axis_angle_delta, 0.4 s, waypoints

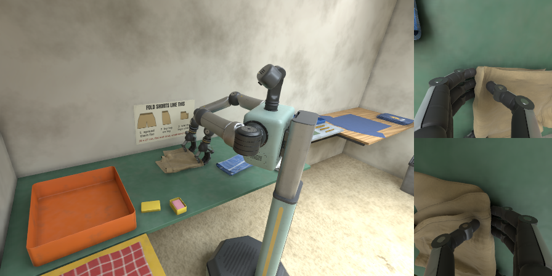R 666 -191 20, 11 22 -97, -43 -87 -25, 18, tips 0 -15 140, 23 21 145, 0 21 145, -23 21 144. L 496 -113 21, 10 21 -97, 44 87 23, 18, tips 0 15 140, 23 -21 145, 0 -21 145, -23 -21 145. Base. Camera -186 1069 830, 44 -80 -42, -86 -50 7

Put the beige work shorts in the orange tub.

right position: 0.2 0.3 -0.1; rotation: 0.78 -0.62 -0.10 0.2; gripper: 3.1; thumb: 0.0 -1.0 0.5; index: 0.0 0.2 0.2; middle: 0.0 0.1 0.2; ring: 0.0 0.1 0.2
left position: 0.1 0.4 0.0; rotation: 0.82 -0.49 -0.30 0.1; gripper: 3.4; thumb: 0.0 1.2 0.6; index: 0.0 -0.3 0.2; middle: 0.0 -0.3 0.2; ring: 0.0 -0.3 0.2
base: 0.0 0.0 0.0
